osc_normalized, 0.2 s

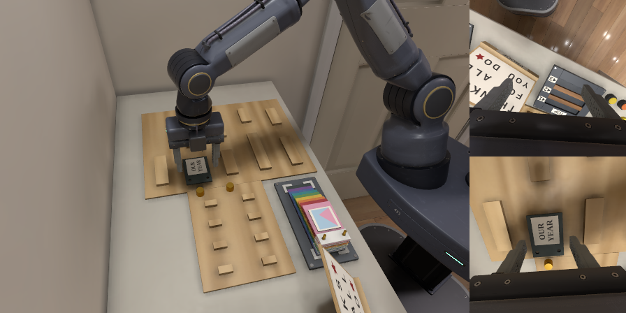R 524 -389 38, 0 0 -100, -93 36 0, 69. L 460 183 196, 0 0 -100, 0 100 0, 110. Base. Camera 747 60 551, -42 -58 -70, -83 56 3

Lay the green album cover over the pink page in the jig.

[0.013, -0.004, -0.055, 0.001, 0.001, 0.014, -0.25, 0.000, 0.000, 0.000, 0.000, 0.000, 0.000, -1.00, 0.000, 0.000, 0.000]
